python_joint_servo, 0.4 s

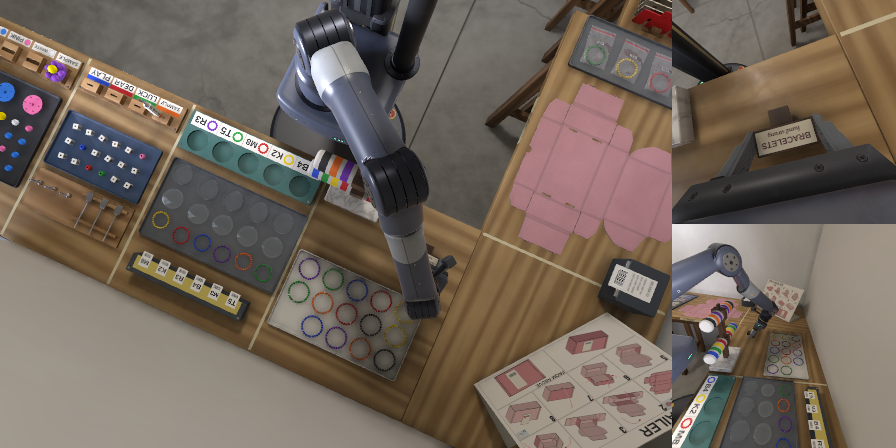R joints -47 73 54 23 76 37, 351 430 30, -51 0 -86, 1 100 0, 79. Torso joints 541. Base. Camera 441 212 1108, -6 -4 -100, -43 91 -1
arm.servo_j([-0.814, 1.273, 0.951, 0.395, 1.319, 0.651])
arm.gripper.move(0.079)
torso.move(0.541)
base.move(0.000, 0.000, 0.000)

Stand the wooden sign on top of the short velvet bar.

arm.servo_j([-0.845, 0.979, 1.193, 0.259, 1.210, 0.741])
arm.gripper.move(0.069)
